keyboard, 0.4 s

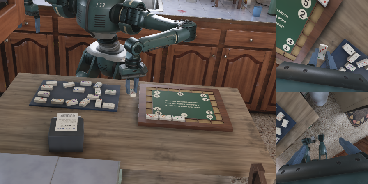R -505 584 1593, 0 100 0, -88 0 48, 110. L 23 728 1278, 2 100 0, -94 2 -35, 24. Base. Camera 1647, 3 50 87, 100 -7 0

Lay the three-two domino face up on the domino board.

L> d60 f10 s65 e16 l1 x9
